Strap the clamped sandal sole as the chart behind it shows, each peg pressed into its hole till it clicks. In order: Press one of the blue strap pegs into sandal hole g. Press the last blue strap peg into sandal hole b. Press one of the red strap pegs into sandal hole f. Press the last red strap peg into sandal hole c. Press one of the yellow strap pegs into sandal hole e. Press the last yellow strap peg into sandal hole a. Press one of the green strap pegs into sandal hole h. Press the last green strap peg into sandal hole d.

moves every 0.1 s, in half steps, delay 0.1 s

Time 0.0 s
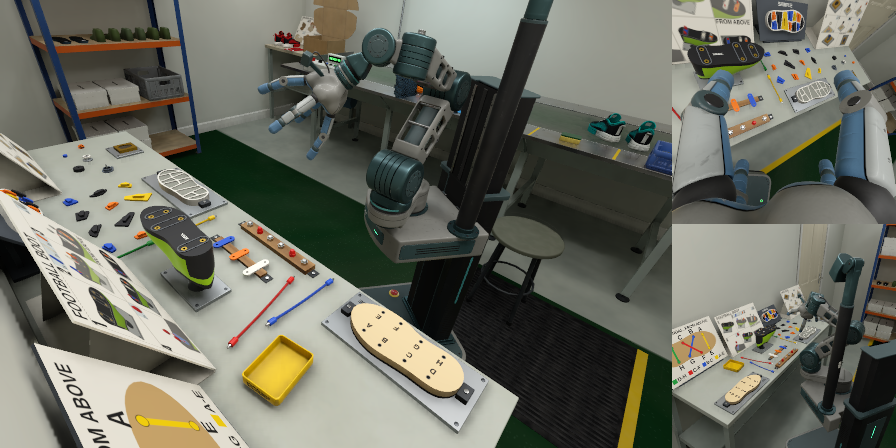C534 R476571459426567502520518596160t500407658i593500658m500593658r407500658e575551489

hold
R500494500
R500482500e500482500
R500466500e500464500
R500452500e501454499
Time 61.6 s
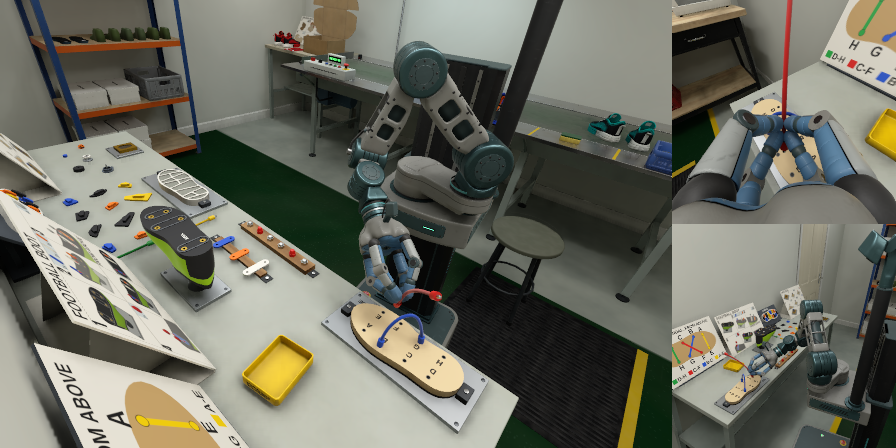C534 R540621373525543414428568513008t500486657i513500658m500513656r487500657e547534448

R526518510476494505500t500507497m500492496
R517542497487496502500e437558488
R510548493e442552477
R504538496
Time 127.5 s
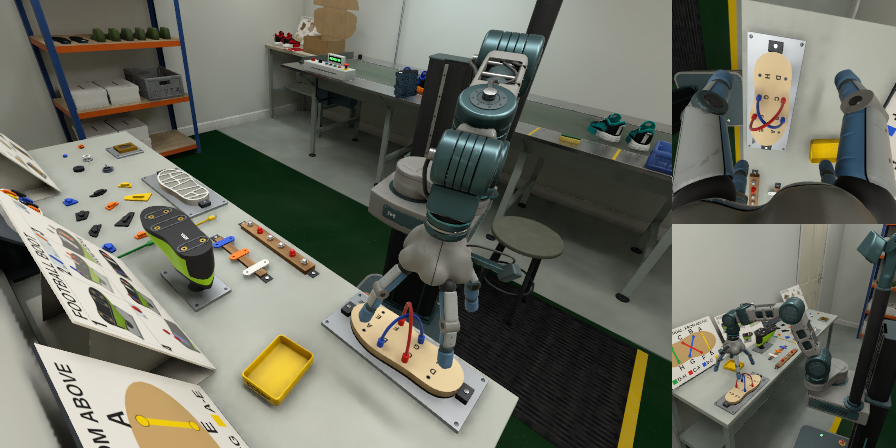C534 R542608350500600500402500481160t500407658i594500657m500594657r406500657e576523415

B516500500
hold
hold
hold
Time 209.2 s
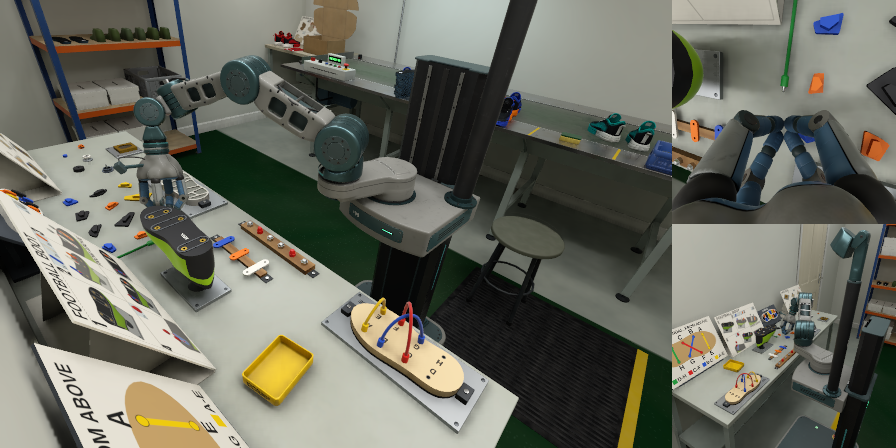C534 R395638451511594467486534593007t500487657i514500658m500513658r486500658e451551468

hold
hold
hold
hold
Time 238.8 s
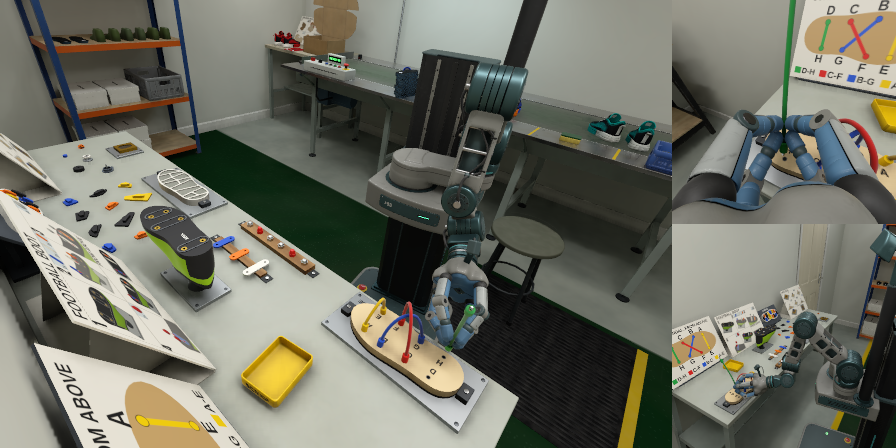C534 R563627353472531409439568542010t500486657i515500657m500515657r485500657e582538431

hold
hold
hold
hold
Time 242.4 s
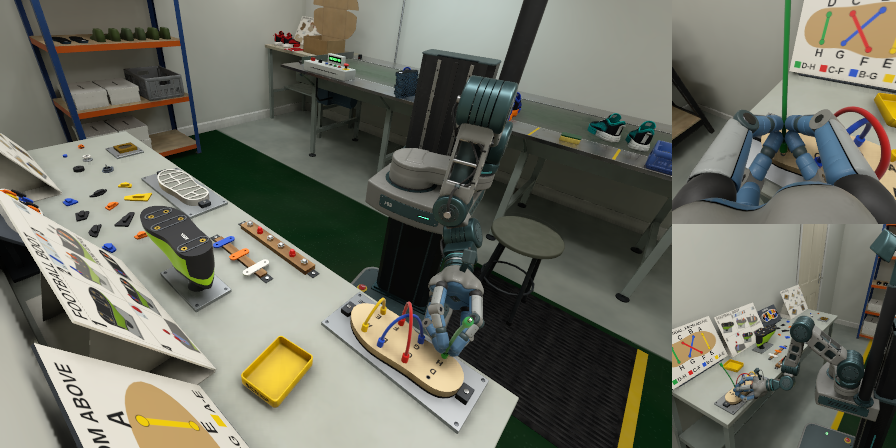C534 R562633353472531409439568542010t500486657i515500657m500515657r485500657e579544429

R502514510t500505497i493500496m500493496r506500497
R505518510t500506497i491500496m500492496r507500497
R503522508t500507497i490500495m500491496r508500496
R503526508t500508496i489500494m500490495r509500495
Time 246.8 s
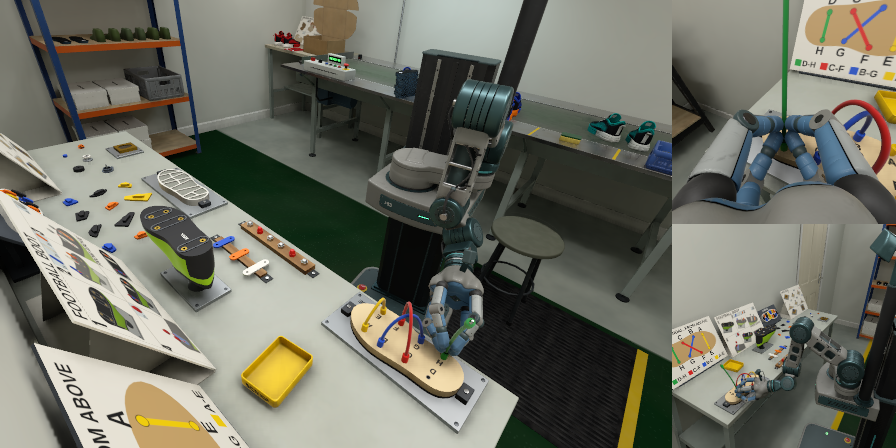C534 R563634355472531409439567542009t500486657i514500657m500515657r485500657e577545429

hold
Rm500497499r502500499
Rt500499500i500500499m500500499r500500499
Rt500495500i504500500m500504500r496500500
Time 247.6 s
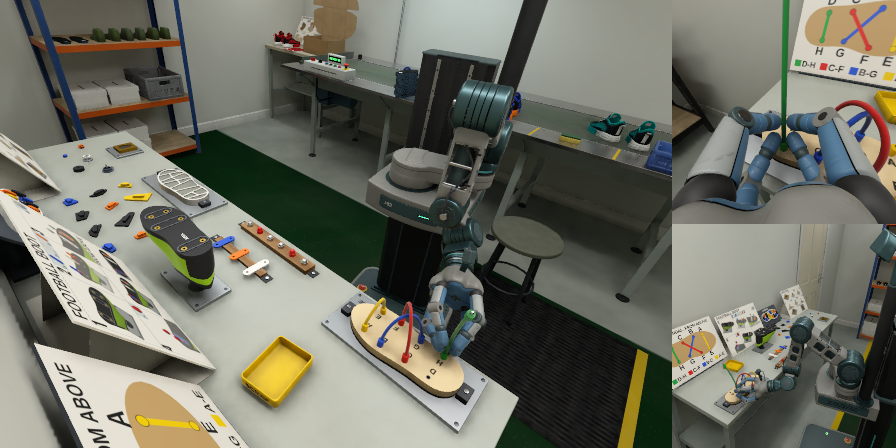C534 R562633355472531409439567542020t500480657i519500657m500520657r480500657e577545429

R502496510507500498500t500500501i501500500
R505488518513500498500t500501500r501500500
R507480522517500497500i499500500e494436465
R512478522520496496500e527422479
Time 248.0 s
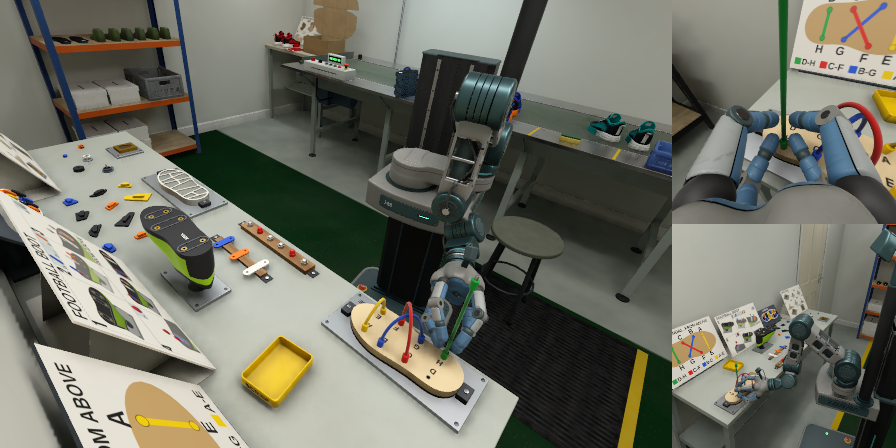C534 R563632356472535411440566545025t500478658i522500658m500522657r478500658e577540428

R508466527523496499500e556416528
R500454533528500502500e570420595
R500430533533500503500e569430632
R506418532536498506500e563446635
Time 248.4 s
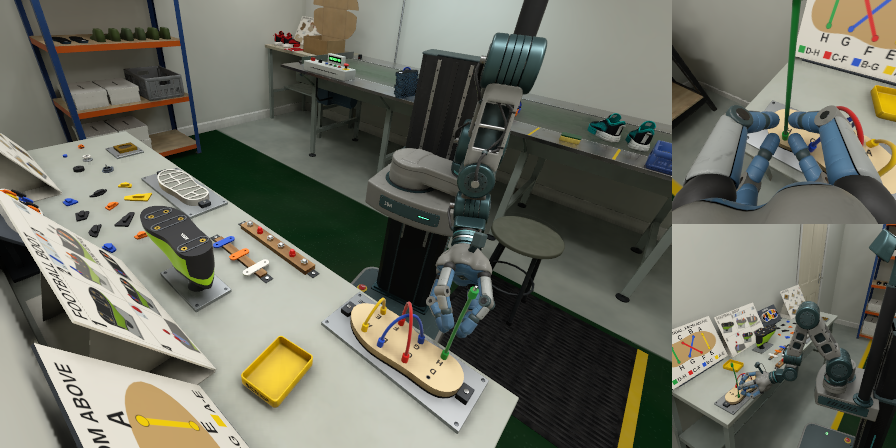C534 R565627360475547416439560552024t500478657i521500658m500522657r478500658e588523436

R508416527539496508500e556468620
R511410526540496510500
R511408524540494510500
R509410514539494508500
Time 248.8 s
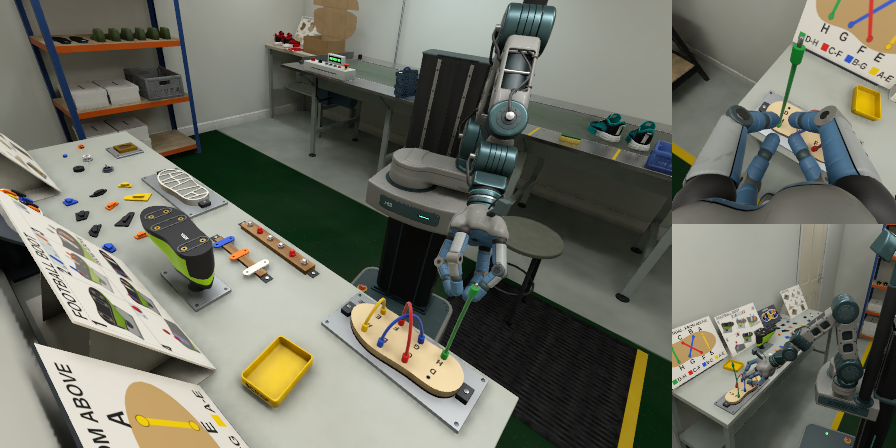C534 R567608367475569432435540565024t500478657i521500658m500522657r478500658e601513464

R512412505539494508500
R513410495538492506500
R511420480537490504500
R504440466535492503500
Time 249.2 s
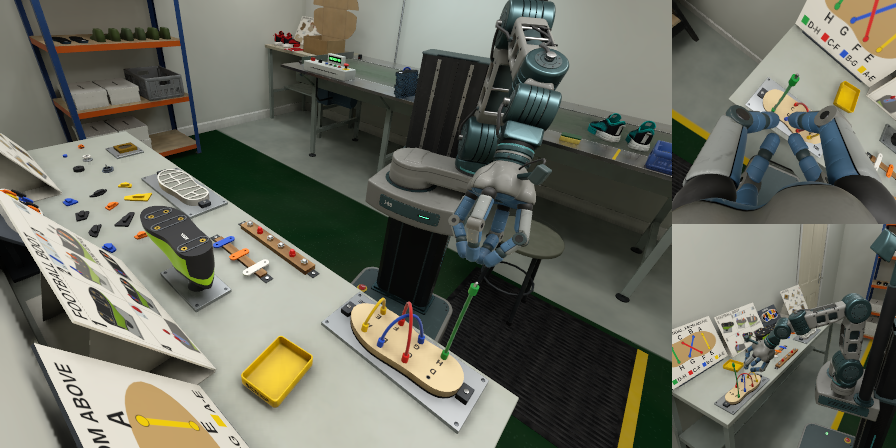C534 R568589369474584452430518569024t500478657i521500658m500522657r478500658e603512470

R501466460530492503500
R497490459523494502500
R496504469514496502500
R499506486506498500500
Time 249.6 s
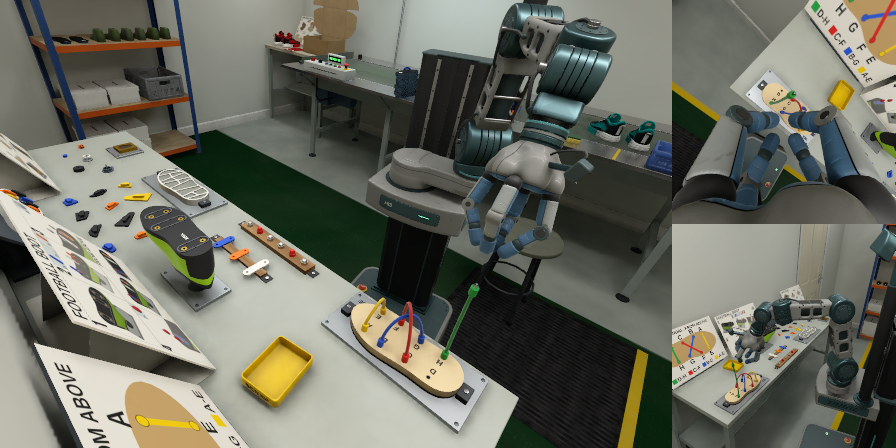C534 R568580363475591468426503567024t500478657i521500658m500522657r478500658e600514454

hold
R502500504
R501502501
hold
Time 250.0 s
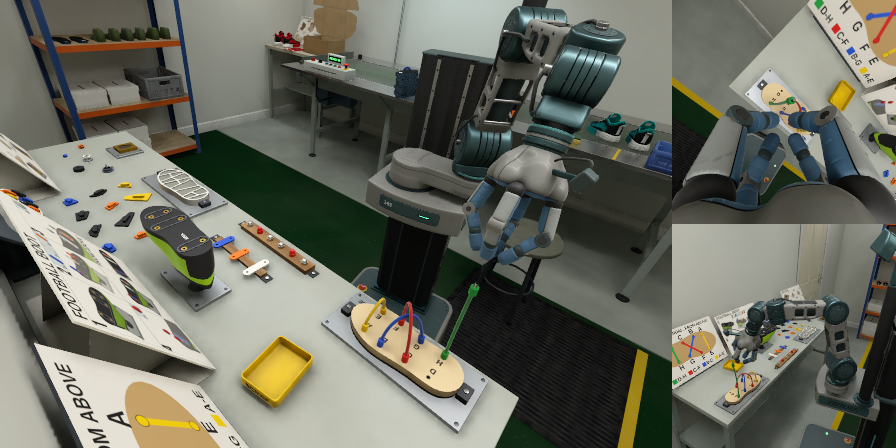C534 R568581360475593472426500567024t500478657i521500658m500522657r478500658e599515451

hold
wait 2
Rt500497501i504500501m500503501r496500501
Rt500482505i523500506m500518505r479500506
Rt500456507i557500505m500544507r438500503
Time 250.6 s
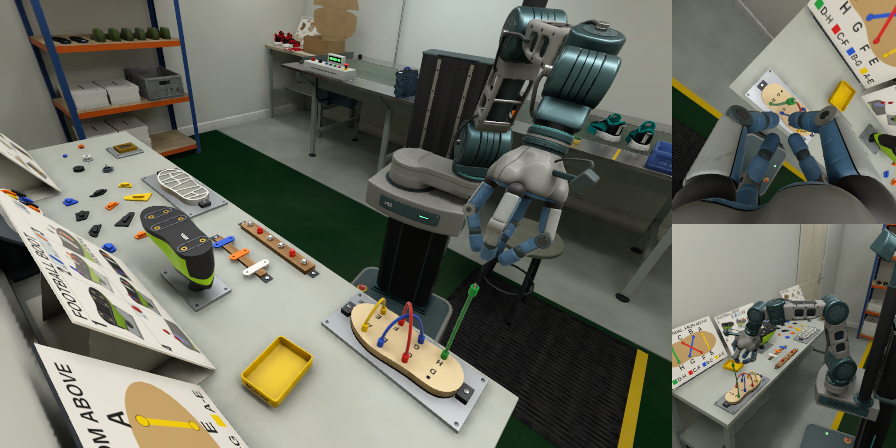C534 R568581359475593472425500567025t500478658i522500658m500522658r478500658e599515450

Rt500444501i589500485m500561501r416500489
Rt500449495i578500477m500555495r428500481
Rt500469493
hold
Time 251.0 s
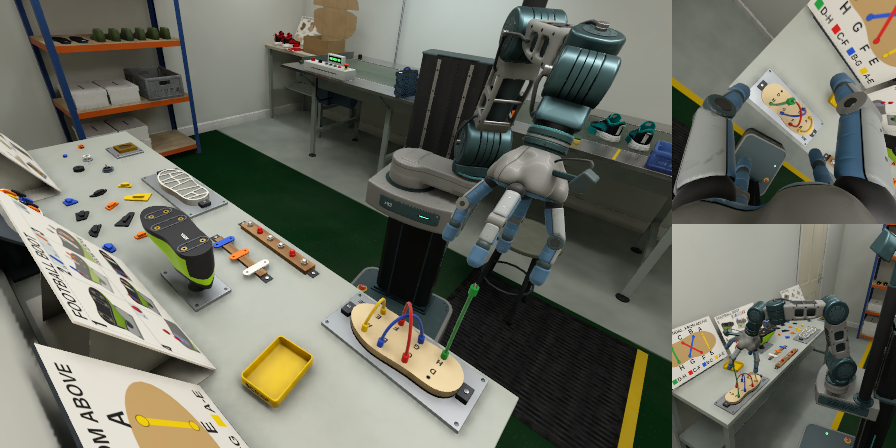C534 R568581359475593472425500567122t500428663i589500660m500569664r412500660e599515450

Ri509500492r487500491
Rr491500493
R500506497t500510500m500490500r492500493
R494518489t500512500m500489500
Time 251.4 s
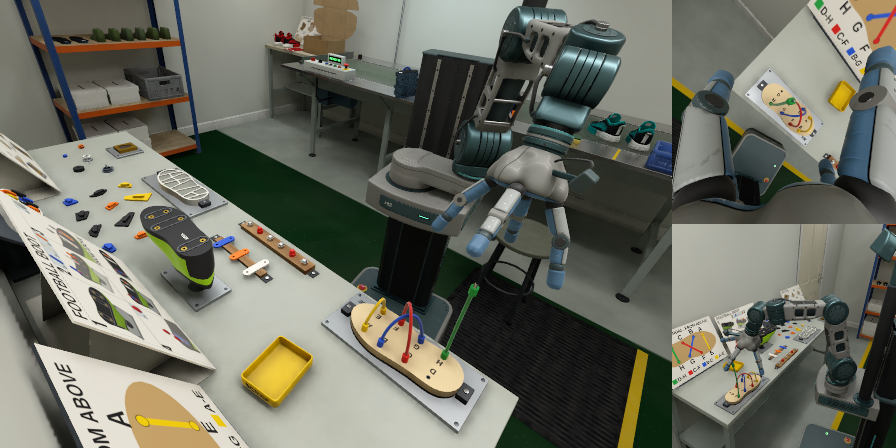C534 R568581359475593472425500567160t500407658i623500639m500593658r380500641e599515450

R488530481t500511499m500490499r498500498
R485540478t500510499m500491499
R485540478t500511500m500490500
R488534483t500512500m500489500
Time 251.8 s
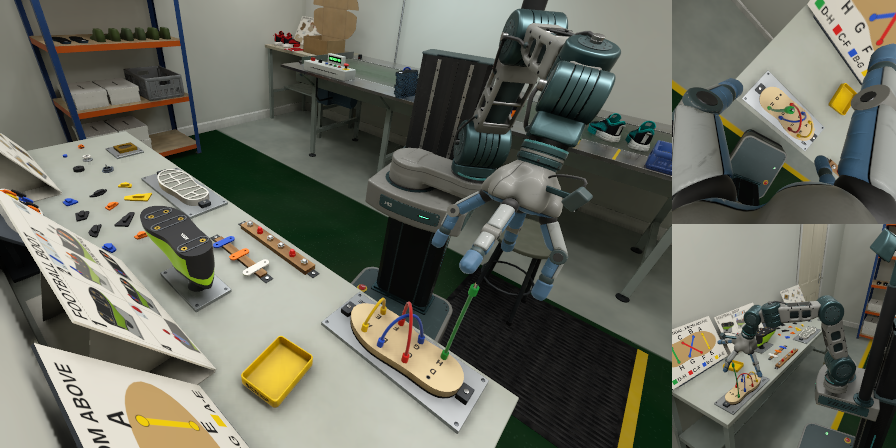C534 R566585356475593472426500567143t500420658i624500638m500582658r376500638e598516446

R492530488499500501500t500512500m500489500
R493528493t500512500m500489500
R494526495t500512500m500489500
R494524495t500512500m500489500
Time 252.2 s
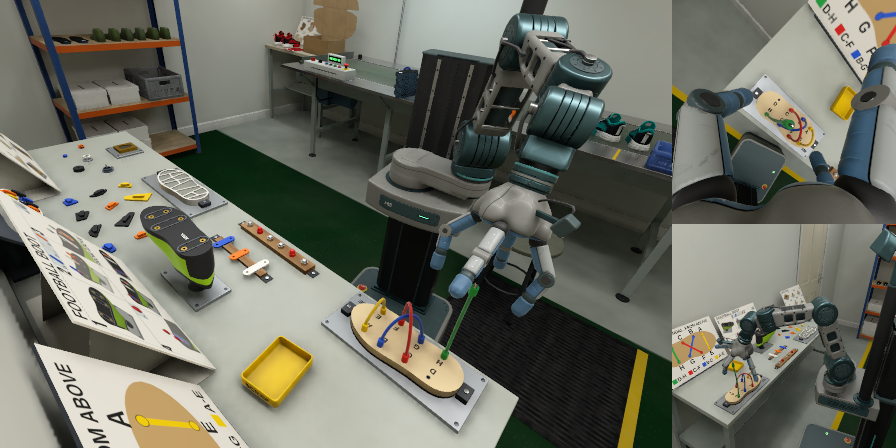C534 R563593352474593472426499567112t500436657i624500638m500568658r376500638e596517441

R496518496t500512500m500489500
R500510500t500512500m500489500
Rt500512500m500488500
Rt500512500m500488500
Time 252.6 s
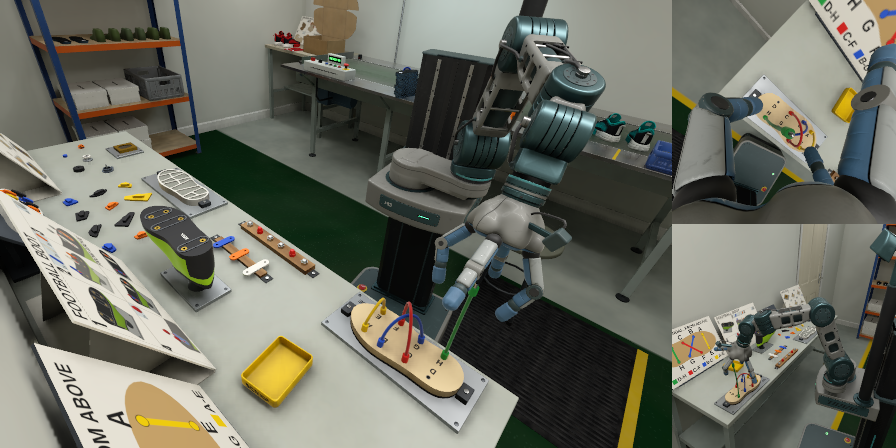C534 R561597351474593472426499567087t500450658i624500638m500556658r376500638e595518440

Rt500512500m500487500
Rt500512500m500487500
Rt500512500m500487500
Rt500512500m500487500
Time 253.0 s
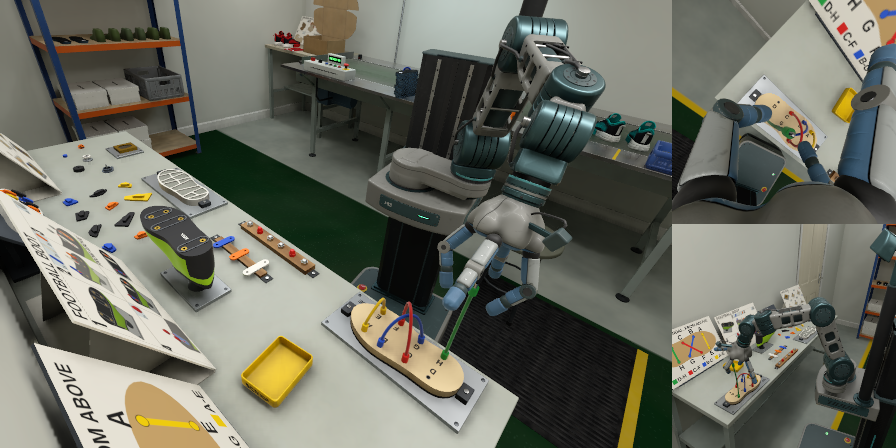C534 R562597351474593472426499567054t500467658i624500638m500540658r376500638e596518440

Rt500506500m500487500
Rt500506500m500487500
Rt500504499m500494498r501500501
Rt500503500m500496500r499500500
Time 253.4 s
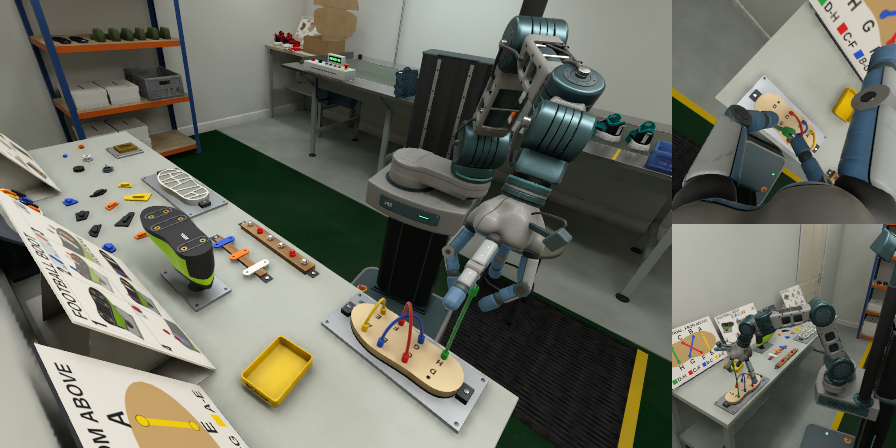C534 R562597351474593472426499567028t500478658i624500638m500525658r376500638e596518440

Rt500504498m500493497r501500501
Rt500500501m500498500r500500499
Rt500503499m500496498r501500501
Rt500502501m500499501r499500499
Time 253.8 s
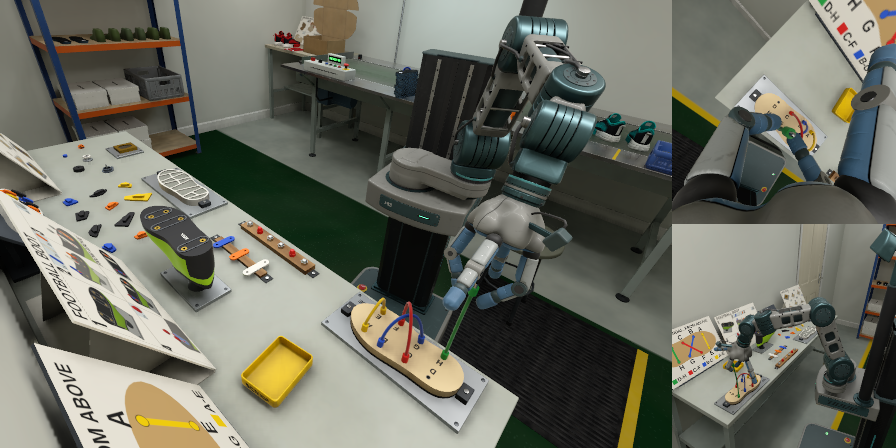C534 R562597351474593472426499567018t500482657i624500638m500519657r376500638e596518440

Rt500505500m500498501
Rm500498501
Rt500505500m500496501
Rt500505500m500496500
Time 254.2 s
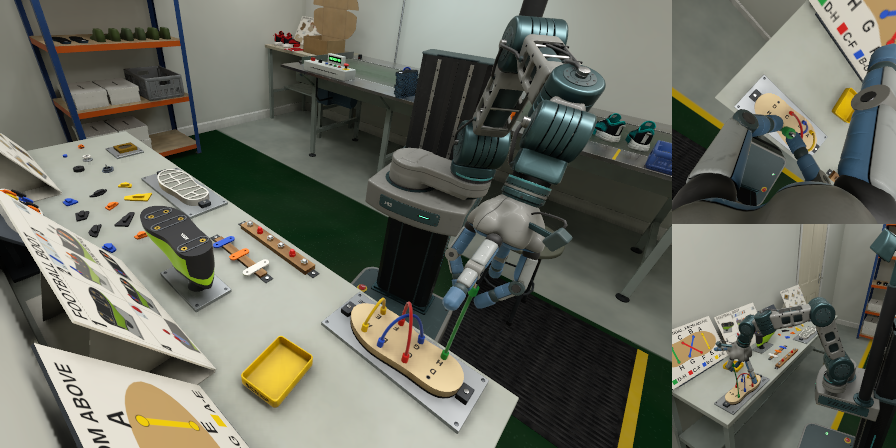C534 R562597351474593472426499567012t500486657i624500638m500517657r375500638e596518440

Rt500505500m500495500
Rt500505500m500495500
Rt500506500m500494500
Rt500507499m500493499
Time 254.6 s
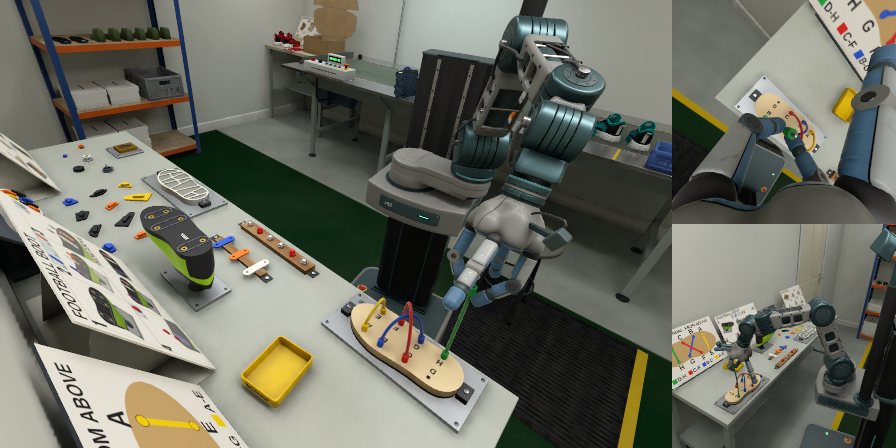C534 R562597351474593472426499567004t500490658i624500638m500514658r375500638e596518440

Rt500505498m500493497r501500501
Rt500510495i498500502m500485493r503500503
Rt500512493i493500506m500483491r507500506
Ri493500506r507500506
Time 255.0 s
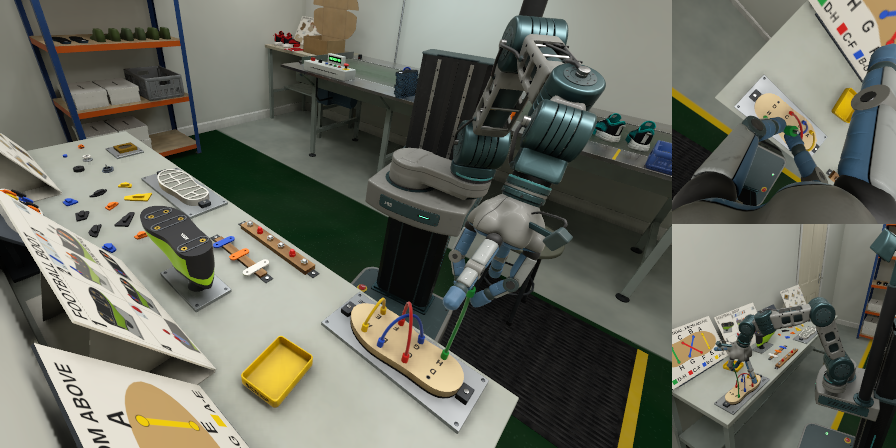C534 R562597351474593472426499567003t500491660i624500639m500514660r376500638e596518440

Ri493500506r507500506
Rt500512494i493500505r507500505
Ri493500505r507500505
Ri493500505r507500505
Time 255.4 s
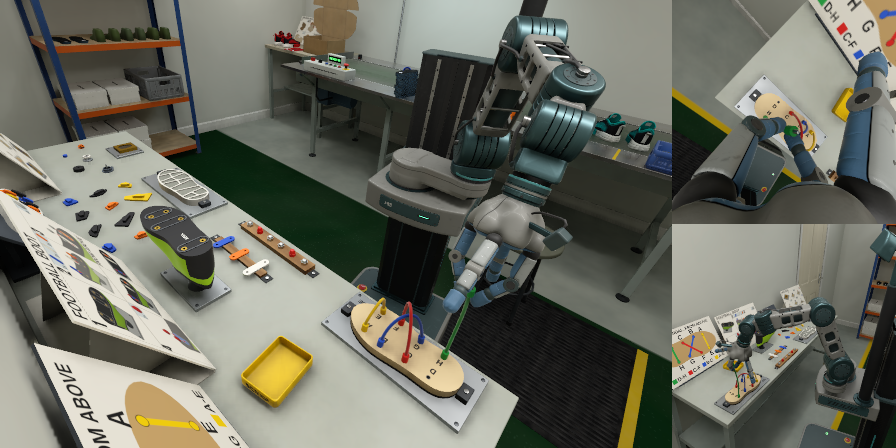C534 R562597351474593472426499567003t500491660i616500645m500513660r383500645e596518440

Ri493500505r507500505
Ri493500504r507500505
Ri497500502r504500503
Rr501500500
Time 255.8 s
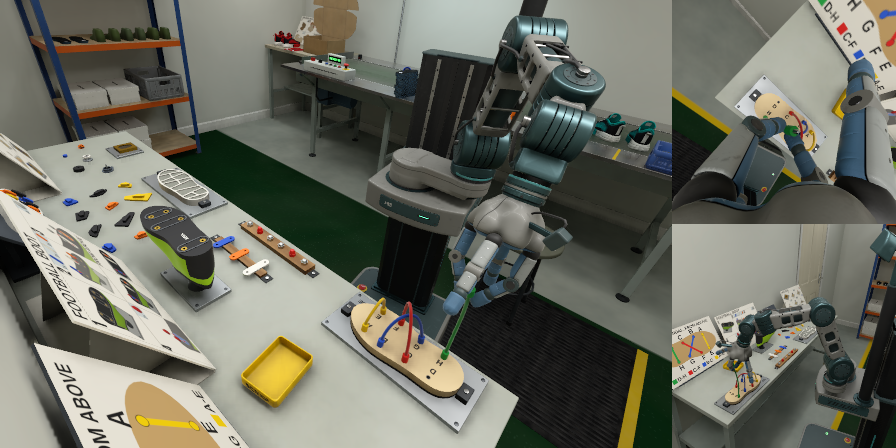C534 R562597351474593472426499567003t500491660i607500652m500513660r393500651e596518440

Ri498500501r497500498
Ri499500501
Rr497500498
R499502501
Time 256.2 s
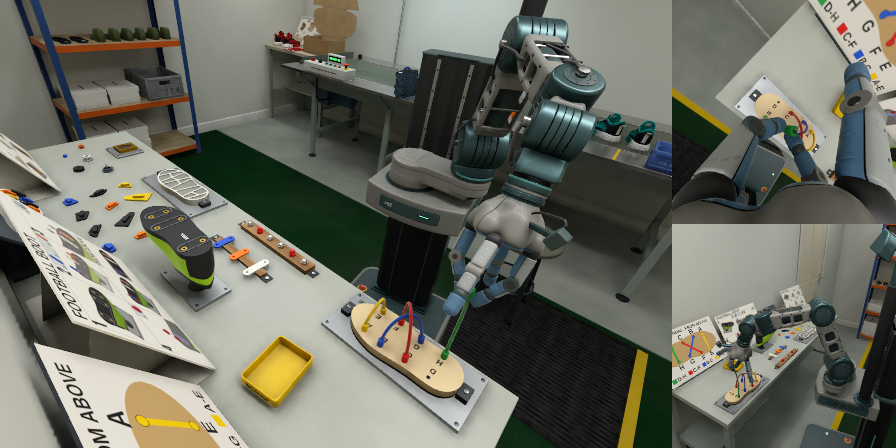C534 R562597351474593472426499567003t500491660i605500653m500513660r392500651e596518440

R491506495503498497500i503500498
R482512484508496494500i504500497
R471520473515492489500t500513493m500482491e455534423
R462526465518490487500t500514492m500480489
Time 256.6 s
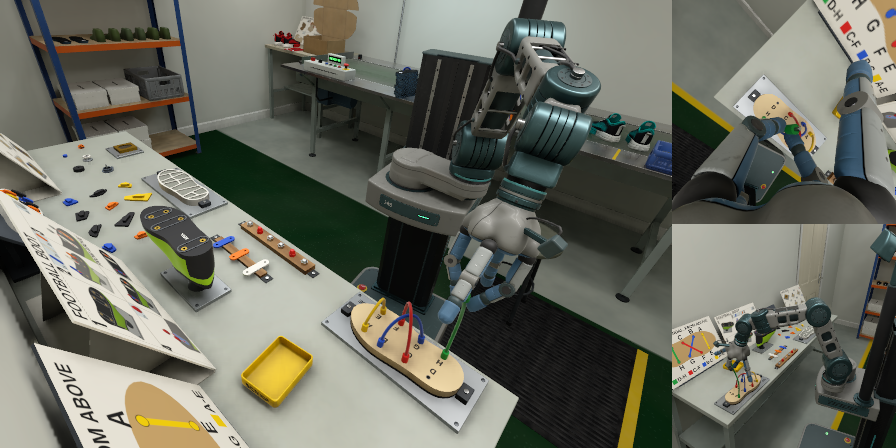C534 R560598349477594474425499566003t500491660i607500652m500513660r391500650e593519436

R459532462521488484500t500516491m500478488
R460534463521488484500t500517490m500476486
R463538466521488484500t500519489m500473484
R471542470521488484500t500520488m500471482
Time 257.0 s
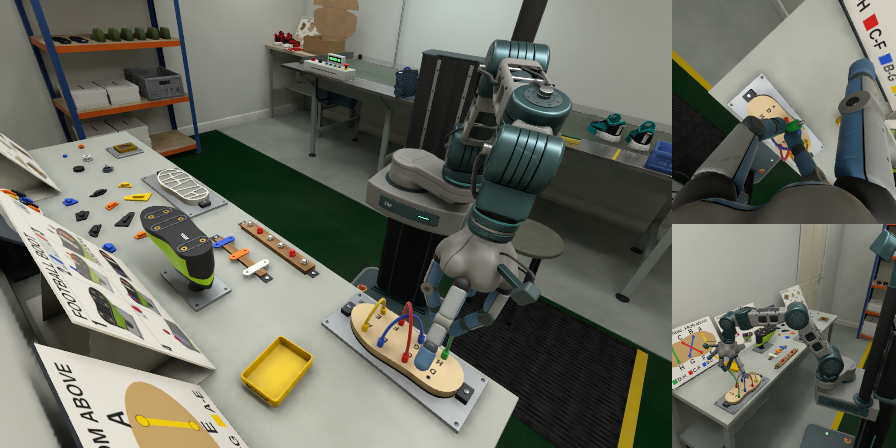C534 R551604341489599488419498559003t500491660i609500650m500513660r391500650e582526420

R476546475521488484500
R482548484519488485500
R490548493518490489500
R497552503517490491500
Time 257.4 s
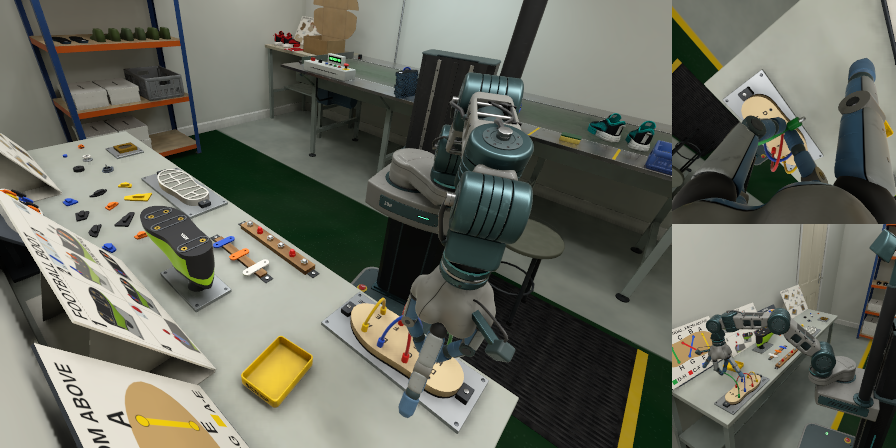C534 R546614335502600505414499551003t500491659i609500650m500513660r391500650e568538405

R506550514514492491500t500518489m500474484
R512546522511494491500t500519488m500472483
R518536525t500515492m500478488
R521528527503498497500t500513494m500482491
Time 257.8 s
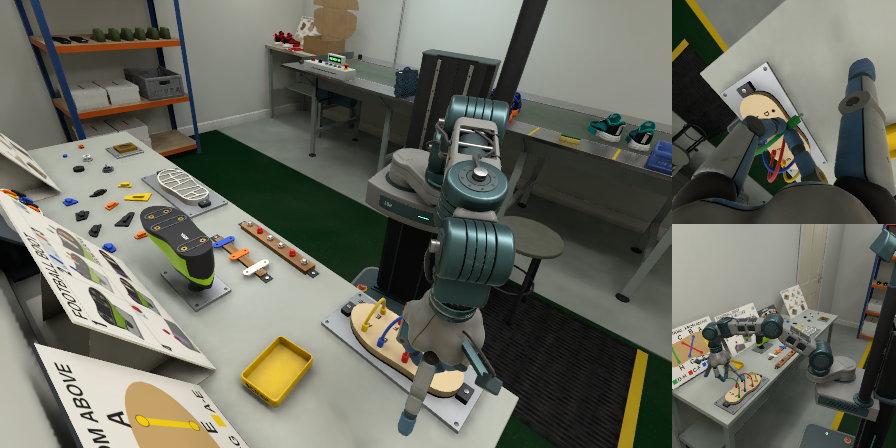C534 R547623337507599515411499546003t500491659i609500650m500513660r391500650e563545399

R525520529t500513493
R522518529m500481490
R524518530t500513493
R524516530m500480489
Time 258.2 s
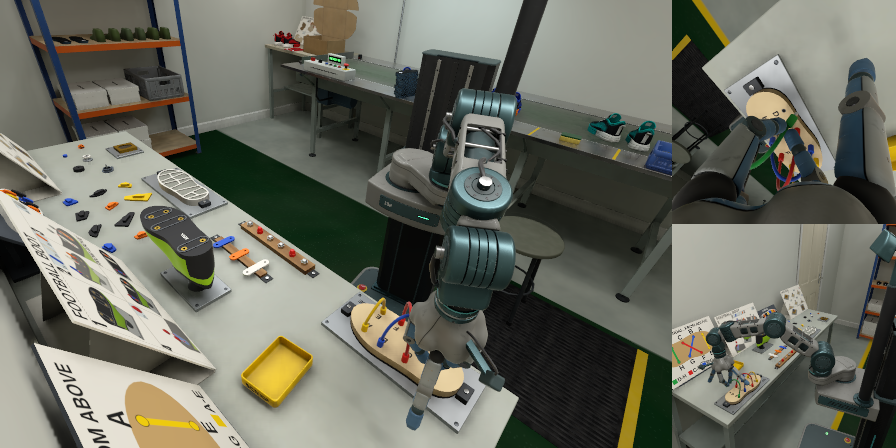C534 R551628342508598516411500545003t500491659i609500650m500514660r391500650e566543401

R522514529t500514492
R521512525m500479488e508512500
R513510518
Rt500515491m500477487
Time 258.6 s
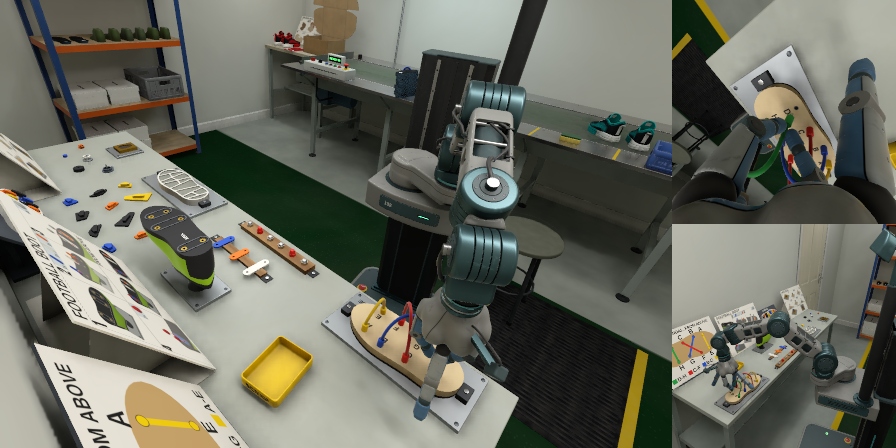C534 R555631346508598516411500545003t500491659i609500650m500514660r391500650e570540405

hold
Rt500516491
Rm500476487
Rm500476486
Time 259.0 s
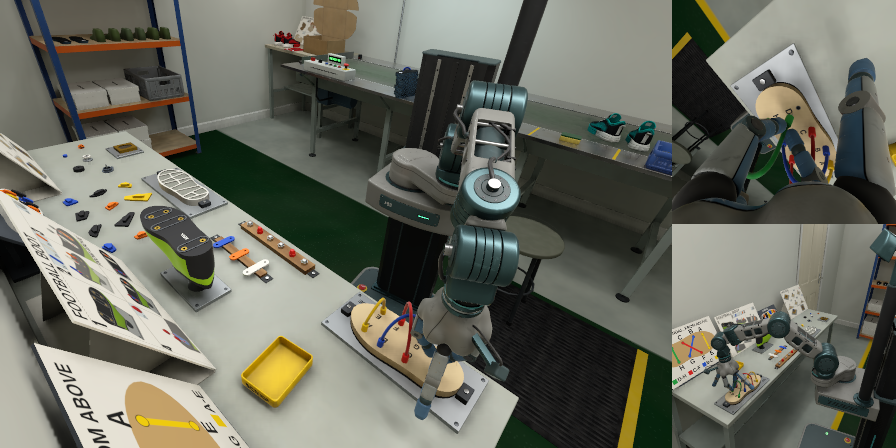C534 R556631347508598516411500545003t500491659i609500650m500514660r391500650e571541405

Rt500517491m500475486
Rt500517490m500475485
Rm500474485
Rt500518490
hold
Rt500518489m500473484
R503500506
Rt500519489m500472483
